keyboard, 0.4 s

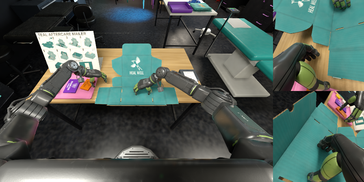R 44 613 417, -1 100 0, -100 -1 3, 77, tips 15 2 125, 21 92 125, 3 94 126, -13 93 122, -28 95 107. L -271 583 486, 0 100 0, -84 0 -54, 76, tips 16 -1 124, 21 -92 125, 4 -92 125, -13 -93 122, -28 -94 107. Base. Head 0 54. Camera 1430, 0 81 58, 100 0 0

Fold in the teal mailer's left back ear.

R> f1 s1 x1 middle 1 -3 -1 L> d3 f1 w9 e1
